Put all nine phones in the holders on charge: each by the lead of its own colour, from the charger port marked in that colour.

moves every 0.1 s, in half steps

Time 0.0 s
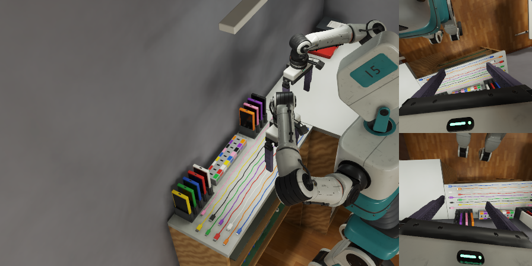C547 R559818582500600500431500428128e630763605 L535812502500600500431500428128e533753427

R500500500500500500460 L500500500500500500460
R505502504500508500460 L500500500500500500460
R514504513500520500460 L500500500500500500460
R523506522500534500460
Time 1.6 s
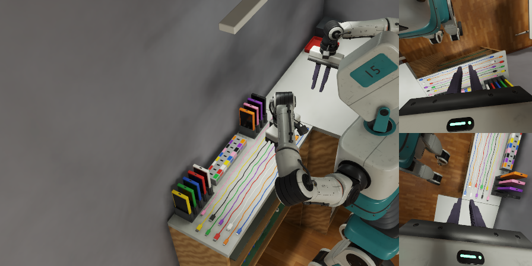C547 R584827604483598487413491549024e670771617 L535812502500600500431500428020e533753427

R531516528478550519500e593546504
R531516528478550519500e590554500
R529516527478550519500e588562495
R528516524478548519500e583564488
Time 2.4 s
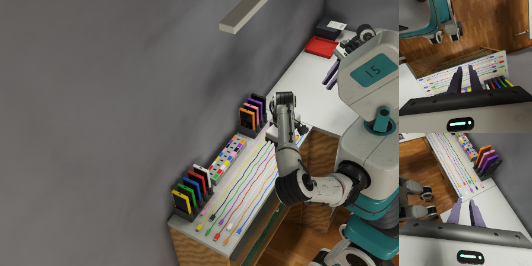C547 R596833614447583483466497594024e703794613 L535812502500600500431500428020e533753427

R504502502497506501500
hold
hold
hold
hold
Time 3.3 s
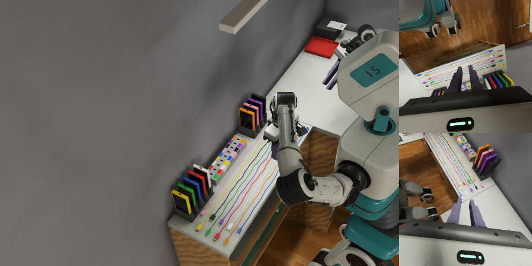C547 R596833614447583483467498594024e704795613 L530812506491599506430499428020e534753427

L433486548523506535500e519490491
L420472558526508543500e523490489
L411454562529514551500e528488487
L407434567532520559500e532490484
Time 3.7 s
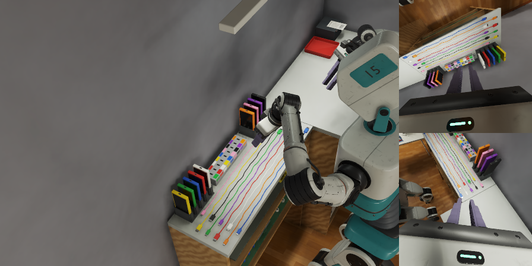C547 R596833614447583483467498594024e704795613 L513804519461588528427489433020e539750425

L411410569531526565500e537488482
L423388570529532571500e540490481
L444374569524538575500e542492480
L469372563516544580500e543494478
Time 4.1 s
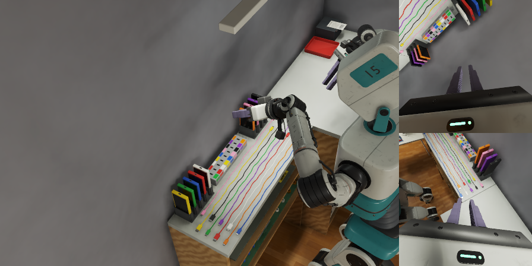C547 R596833614447583483467498594024e704795613 L498780534435551556424461448020e547748422

L492390556502550580500e539496478
L511426552487554580500e531500481
L525466545476556579500e524502482
L539500536467556575500e519504482
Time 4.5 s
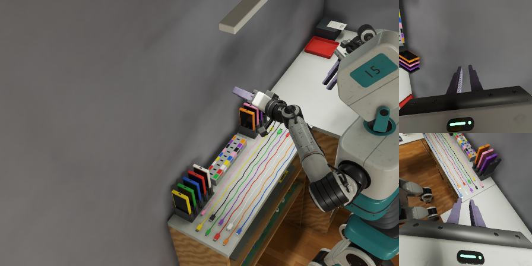C547 R596833614447583483467498594024e704795613 L500767543440523576442421478020e554747418

L547522526463556569500e514506484
L553540518464554563500e513506486
L558552509468550555500e510506487
L557556500472544546500
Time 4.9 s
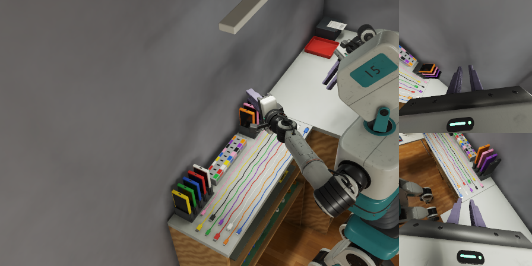C547 R596833614447583483467498594024e704795613 L513777547466522591491402520020e557748415

L551554495475538539500
L543548493479532532500
L534538494483524523500
L523526493490516513500
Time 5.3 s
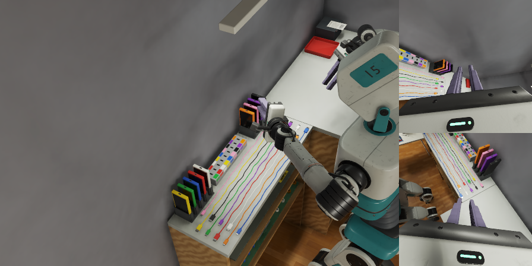C547 R596833614447583483467498594024e704795613 L522786546481529594518407533020e558749413

L511514496495508506500
L501506498497502501500
hold
hold
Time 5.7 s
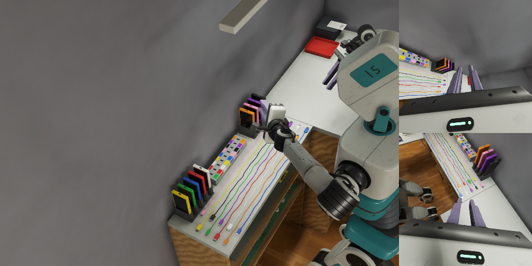C547 R596833614447583483467498594024e704795613 L522787545482531594519408534020e559749413

hold
L500498500
L501496498
L503490495504502500500
L502484490507504499500
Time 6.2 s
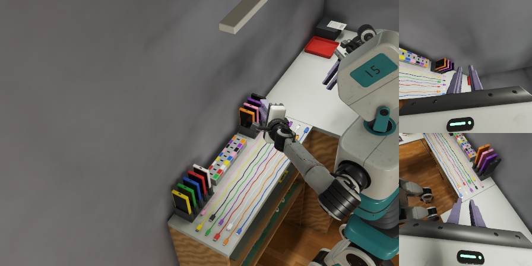C547 R596833615447583483467498594024e704795613 L522786545483530594519408533020e559750412

L502480486508506497500
L504476482511508496500e488536468
L506474478513510495500e481548460
L507474475513512495500e484554459
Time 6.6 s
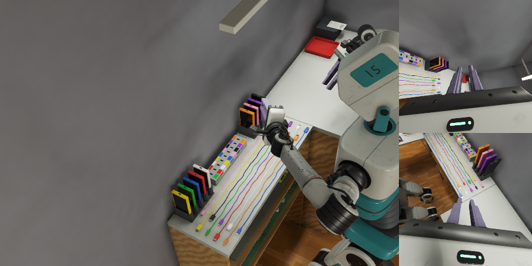C547 R596833614447583483467498594024e704795613 L523781541489522597518405524020e557757406

L513476473513514495500e483558461
L519482474513516495500e478566461
L523490473511518494500e472572465
L528498473509522495500e465580471
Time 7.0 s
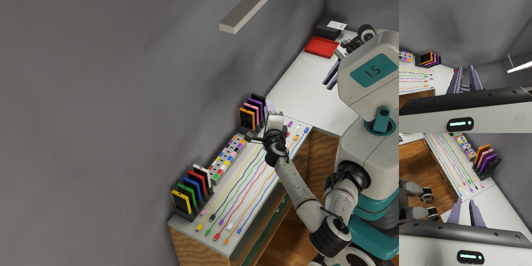C547 R596833614447583483467498594024e704795613 L527777535501513599517402513020e553771398

L532506478506526496500e459580479
L538518485502528496500e449582492
L542530491498528499500e445582501
L546542497492530503500e439576513
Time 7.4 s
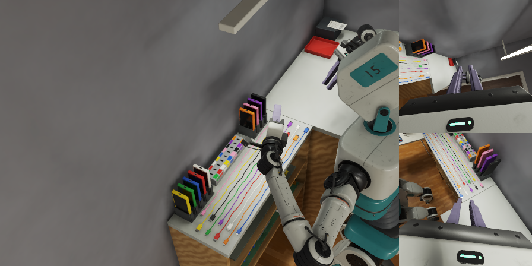C547 R596833614447583483467498594024e704795613 L535781531522510597517402507020e542790395

L547554502487530505500e434568529
L547562509482530509500e431556539
L546570515477528516500e426544549
L540578519471526520500
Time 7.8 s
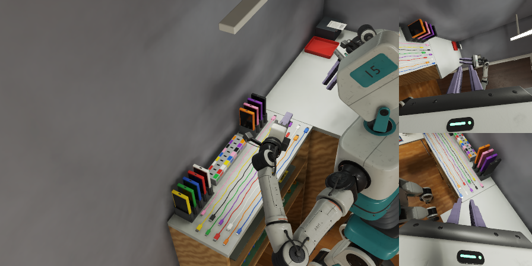C547 R596833614447583483467498594024e704795613 L545794532541525588526404514020e527802403

L530582521468520525500e430520569
Re501496498 L517586521466516530500e438502572
L505582522466510535500e446486574
L489578524465504541500e450470578
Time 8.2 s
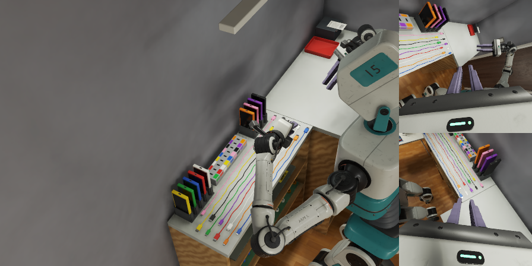C547 R596833614447583484467498594024e704795613 L550812537543553573548418532020e513803419

L474570523466498544500e458460575
L458558520470494546500e470452570
L448544518475490548500e480446566
L440528516479486550500e487442560
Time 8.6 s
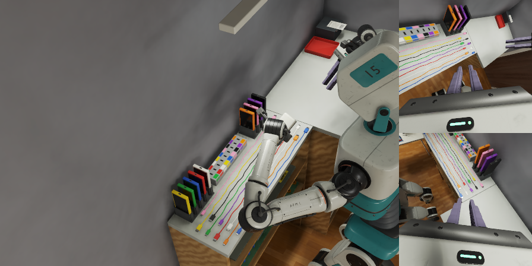C547 R596833614447583483467498594024e704795613 L542825542518579558570448549020e507794434

L433514515482482549500e494438555
L432502513487482547500e502440547
L435490512491482542500e507444541
L440480510495482540500e511448534
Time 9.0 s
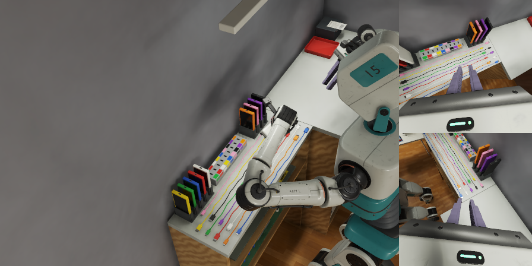C547 R596833614447583483467498594024e704795613 L527826545482585550575479563020e507781445

L446476508497484536500e513452528
L455476506497486530500e511462523
L465476504501490522500e511472518
L475482502501492518500e507480510
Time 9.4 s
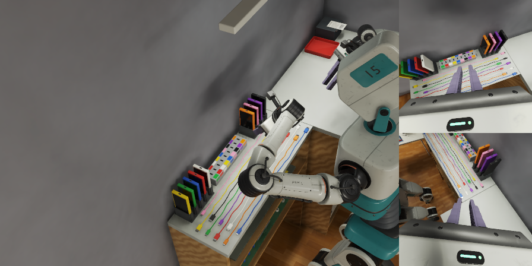C547 R596833614447583483467498594024e704795613 L517821546459579545571497571020e509772450

L485488500499494511500e506486507
L494496499500498504500
hold
L500500500
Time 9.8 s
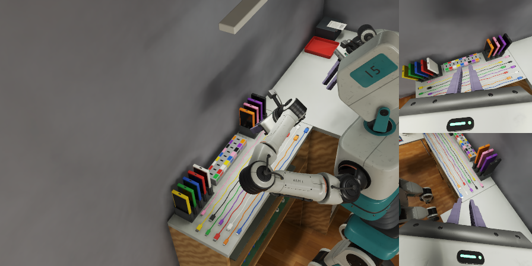C547 R596833614447583483467498594024e704795613 L515819546453576545569500572020e510771451

hold
hold
B500500502
B500500508
B500500516
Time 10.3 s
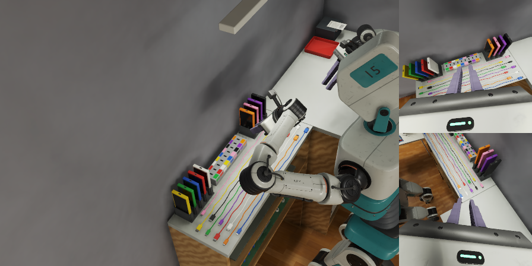C547 R595833614447583483466498594024e703795614 L515819545453577544569500573020e510771450

B500500523
R498500499 B500500530
B500500537
L499500497 B500500544
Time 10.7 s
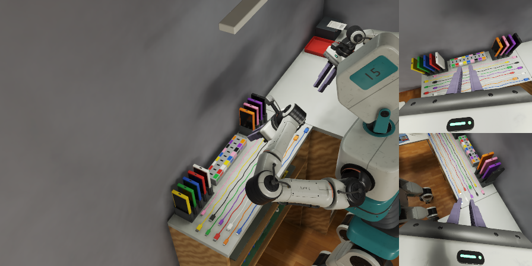C547 R586833611448583479460498591024e692795620 L512819537450577541563500578020e515771439

B500500550
B500500556
R498500499 B500500561
B500500566
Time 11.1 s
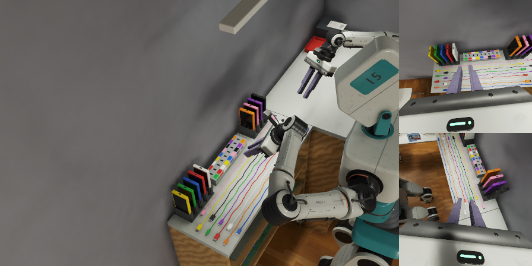C547 R566833602453583470444498583024e670795629 L506819515444577531548500588020e526771421

B500500570
B500500574
L501500498500498500500 B500500577
B500500580
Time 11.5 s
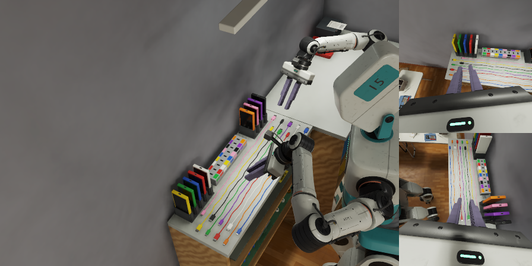C547 R544833585461583460427498568024e640795635 L505819487438577518527500596020e546771400

B500500581
B500500583
B500500584
B500500584
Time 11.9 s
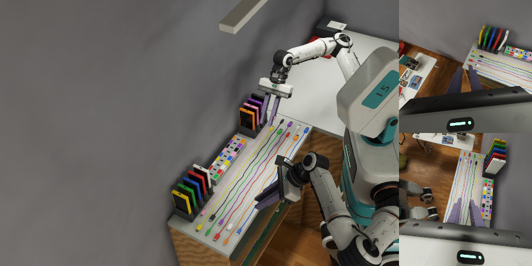C547 R525833561472583452412498547024e605795633 L512819456436576501502500600020e572771382

B500500582
B500500581
B500500579
B500500577
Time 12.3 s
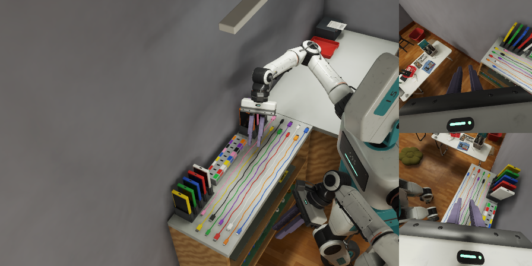C547 R513833537483583447404498527024e572795623 L523819432437576487480500598020e602771372

B500500573
B500500569
B500500565
B500500560
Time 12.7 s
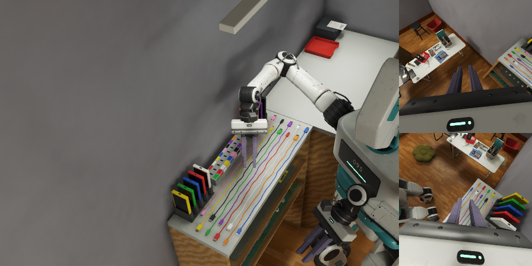C547 R507833511495583444400498506024e547795608 L540819411441576474459500591020e629771369

L498500499 B500500554
B500500548
R499500502 L499500502 B500500542
B500500536
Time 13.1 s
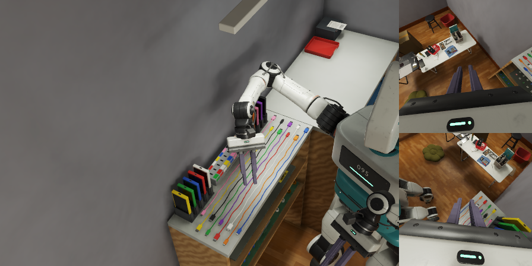C547 R507833490505583444401498488024e531795595 L556819396447577464444500583020e648771371

B500500529
B500500522
R499500502 B500500514
L497500501500502500500 B500500507
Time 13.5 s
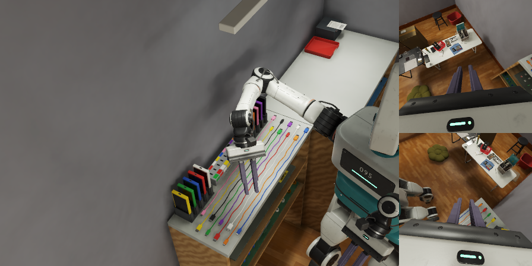C547 R507833482508583445402498482024e525795588 L563819392449576461438500579020e657771373

B506500501
B520500499
B536500499
B546500500
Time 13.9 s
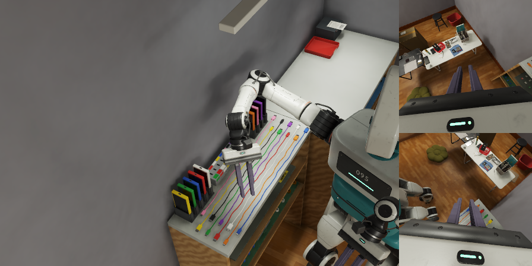C547 R502833477508583445402497481024e518795583 L557819387449576461439500579020e651771368

B546500500
B538500500
B523500500
B507500499
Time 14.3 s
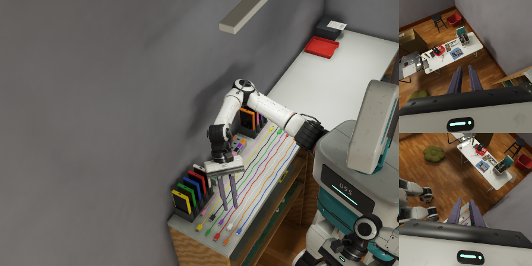C547 R488833466509583445402498481024e505795573 L543820376449577461439500579020e638771358

B499500493
B498500485
R499500502 B499500477
B500500469
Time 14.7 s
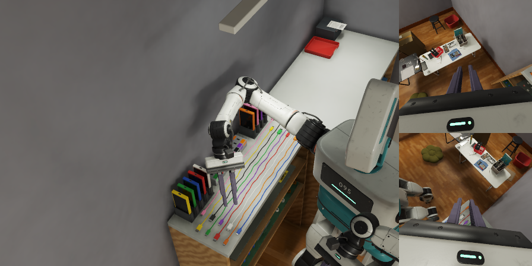C547 R488833472506583445401498485024e509795577 L540819380447577463442500582020e633771357

L499500502 B500500461
B500500453
R499500502 B500500447
B501500441
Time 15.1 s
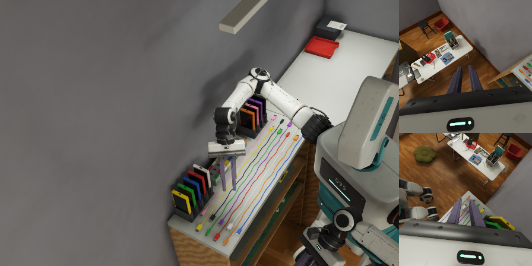C547 R488833489499583444400498499024e524796590 L526819390443577470454500589020e616771355

B501500435
L499500502 B500500430
L499500502 B500500426
R502500501 B500500423
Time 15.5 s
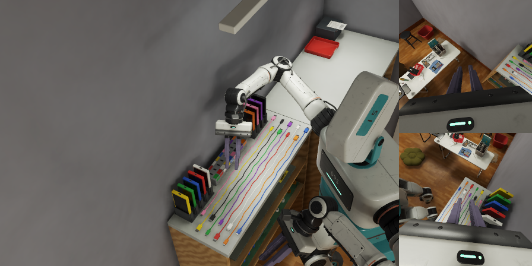C547 R492833514487583445402498520024e548796606 L509819410438577483473500596020e589771357

B500500420
B500500419
B500500418
B500500417
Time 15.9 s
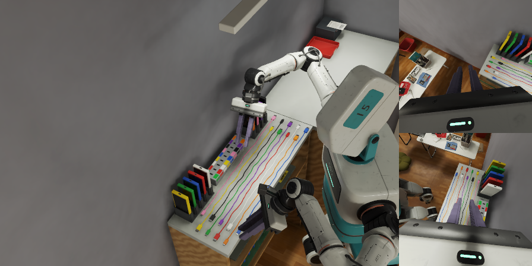C547 R503833542474583450410498543024e580796617 L494819437436577498497500600020e559771366

B500500418
B500500420
B500500423
R500500500 B500500426
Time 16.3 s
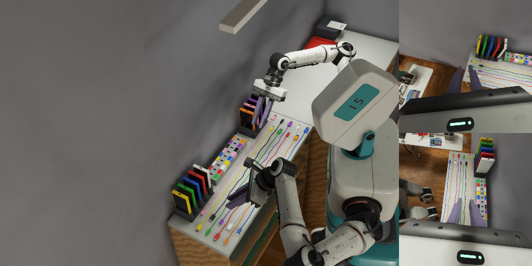C547 R521833566463583458423498564024e614796620 L487819466437577514522500598020e532771381

B500500430
B500500435
B500500440
B500500446
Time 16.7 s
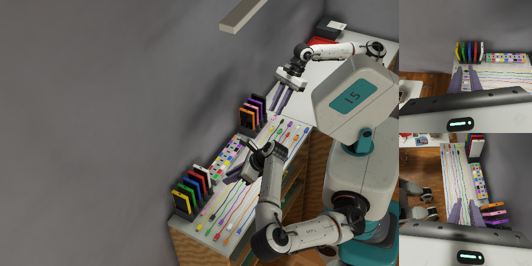C547 R540833582455583466437498578024e642796617 L486819491441577526541500591020e513771399

B500500453
B500500461
R498500499 B500500468
L499500497 B500500476
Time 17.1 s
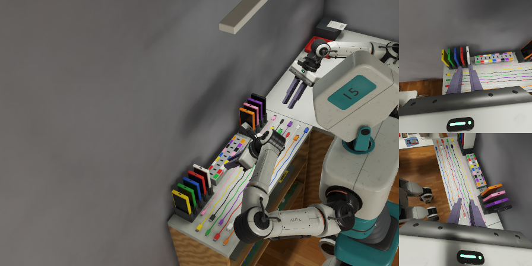C547 R552833590451583472447498585024e658796612 L488819506445577534552500585020e504771412

B500500484
R498500499 L499500497 B500500492
hold
hold
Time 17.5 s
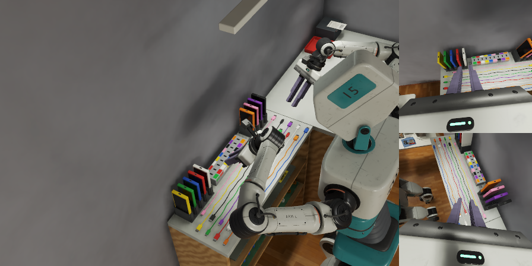C547 R556833592451583474450498587024e662795610 L489819510446577535555500584020e502771414

hold
hold
R492508523504494495500 L515512516
R484516550510488489500 L532526530
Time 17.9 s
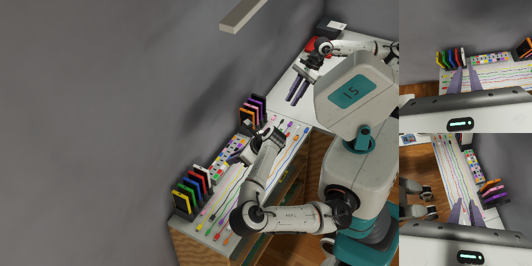C547 R554834595454585474447497585024e660794611 L491821511446576535555500584020e501771416

R474526576515484483500 L545538545
R469532591518480480500 L550540550
R468534598521478479500 L541534541
R467536599521478479500e404462502 L529524529
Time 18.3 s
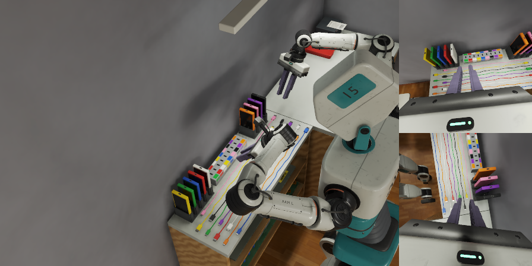C547 R548841615471593480434496575024e644786613 L500829521446576535554500584020e500767431

R470546594524478478500 L516512514
R476560584524476476500
R487582560524476476500
R497600536524478476500
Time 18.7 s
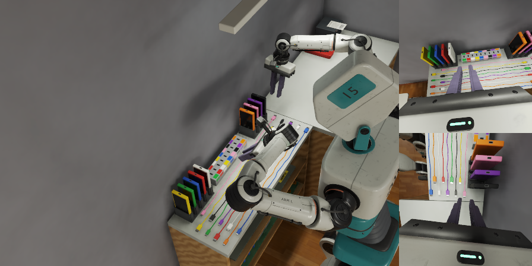C547 R544856630491599492421498562024e623783613 L502830522446576535555500584020e500767434

R504604520520482481500
R504596511515486487500e471536504
R502576505
R501552503503498499500
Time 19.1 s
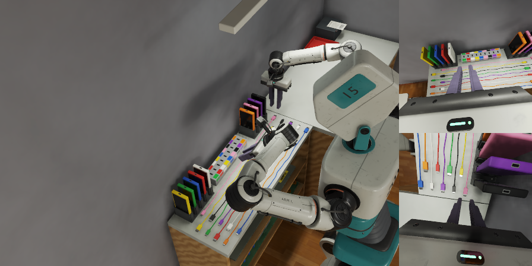C547 R545874632500600500416500555024e616790613 L502829522446576535555500584020e500767434

R502524501
hold
hold
hold
hold
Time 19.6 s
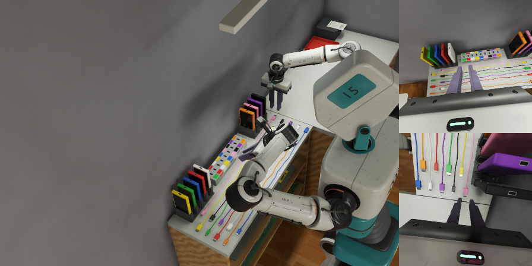C547 R545876632500600500416500555024e616791614 L502830522446576535555500584020e500767434

R497520492500498500500
R495538487
R496542489500498500500
R499536493500498500500
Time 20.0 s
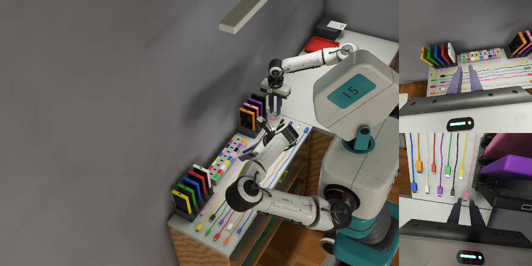C547 R544883630500600500416500554024e614794614 L502830522446576535555500584020e500767434

R500532496
R499526497
R500516500
hold
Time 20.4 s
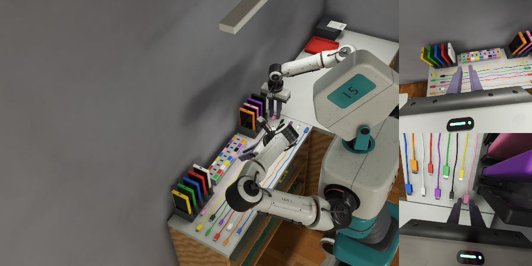C547 R544888629500600500415500553024e613796614 L502829522446576535555500584020e500767434

hold
R500498500500500500476
hold
hold
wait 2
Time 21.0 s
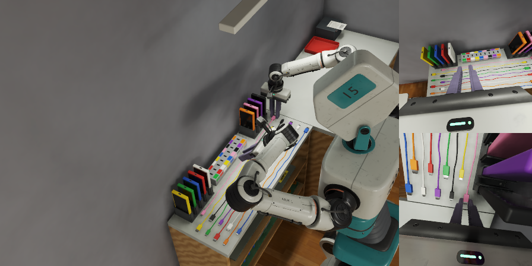C547 R544888629500600500415500553015e613796614 L502829522446576535555500584020e500767434

hold
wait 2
R500468500
R502434501497500501500
R508402506491500505500
